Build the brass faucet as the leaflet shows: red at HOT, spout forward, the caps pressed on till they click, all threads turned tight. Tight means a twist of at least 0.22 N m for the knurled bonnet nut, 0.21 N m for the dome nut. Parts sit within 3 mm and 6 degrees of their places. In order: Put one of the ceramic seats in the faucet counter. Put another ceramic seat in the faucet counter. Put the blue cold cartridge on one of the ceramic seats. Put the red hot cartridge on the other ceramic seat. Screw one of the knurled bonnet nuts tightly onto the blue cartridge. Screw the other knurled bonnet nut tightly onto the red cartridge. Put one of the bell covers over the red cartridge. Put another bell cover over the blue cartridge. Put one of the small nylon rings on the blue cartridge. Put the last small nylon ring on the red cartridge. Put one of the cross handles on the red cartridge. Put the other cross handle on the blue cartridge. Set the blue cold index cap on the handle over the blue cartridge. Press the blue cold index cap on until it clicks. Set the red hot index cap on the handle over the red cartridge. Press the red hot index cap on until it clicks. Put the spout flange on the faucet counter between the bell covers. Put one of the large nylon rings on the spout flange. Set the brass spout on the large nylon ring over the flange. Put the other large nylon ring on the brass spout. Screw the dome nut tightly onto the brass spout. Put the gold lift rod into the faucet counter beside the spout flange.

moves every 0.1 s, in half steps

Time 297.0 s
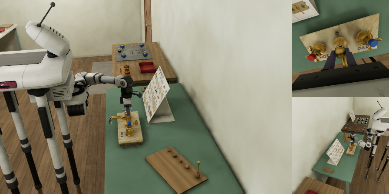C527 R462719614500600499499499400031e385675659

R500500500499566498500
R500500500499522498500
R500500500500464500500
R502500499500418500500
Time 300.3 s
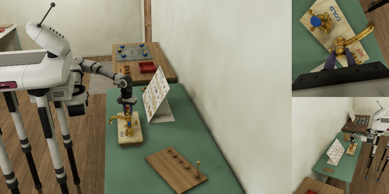C527 R462719614501600499404501529031e382645653

R500498500500582500500
R500498500500598500500
R500500500500600500500
R500500500500600500500e501538512
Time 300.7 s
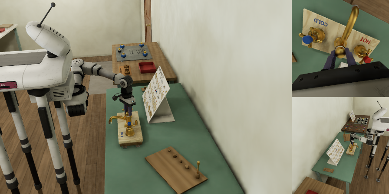C527 R462719614500600499442501581031e382650655

R500500500500600500500
R500500500500600500500
R500500500500600500500
R500500500499600498500
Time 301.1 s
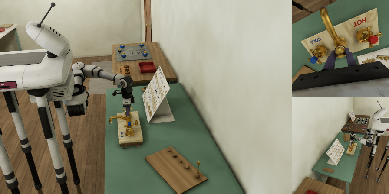C527 R462719614500600499512501599031e383657657

R500500500499600498500
R498500501500602500500
R500500500500602500500
R500500500500602500500
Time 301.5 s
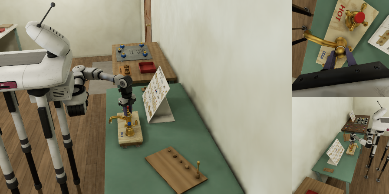C527 R462719614501600499575500566031e383663658

R500500500500596500500
R500500500500562500500
R500500500500524500500
hold
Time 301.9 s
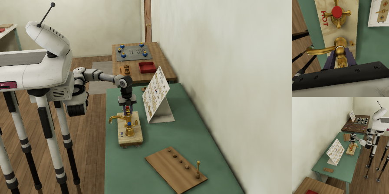C527 R462719614501600499597500526031e383666658

hold
R500500500500508500500
R500500500500514500500
R500500500500518500500
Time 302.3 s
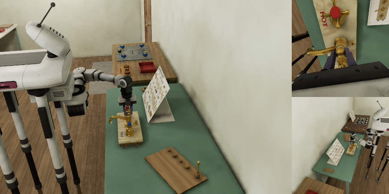C527 R462719614501600499598500521031e383666658

R500500500500518500500
R500500500500518500500
R500500500500518500500
R500500500500518500500
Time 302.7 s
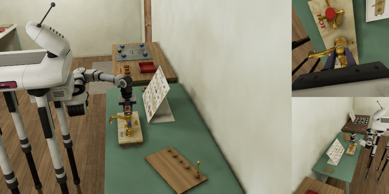C527 R462719614501600499599499511031e383666658

R500500500500518500500
R500500500500520500500
R500500500500520500500
R500500500500520500500
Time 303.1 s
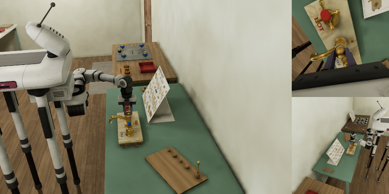C527 R462719614501600499600499498031e383667658

R500500500500518500500
R500500500500518500500
R502500499500520500500e506510501
R502500499500520500500
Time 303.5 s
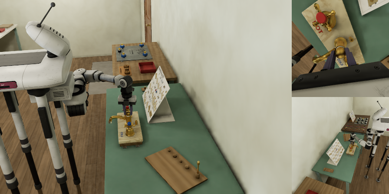C527 R462719614501600499599499486031e383668658

R500500500500518500500
R500500500500518500500
R500500500500518500500
R500500500500518500500
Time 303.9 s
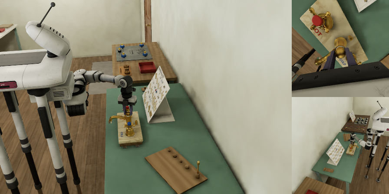C527 R462719614500600499597499474031e384669659

R500500500500518500500
R500500500500518500500
R500500500500518500500
R500500500500518500500
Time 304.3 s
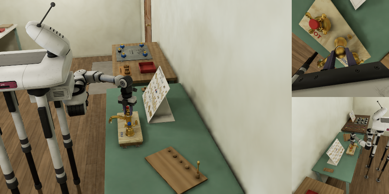C527 R462719614500600499593499463031e384670659

R500500500500518500500
R500500500500518500500
R500500500500518500500
R500500500500518500500
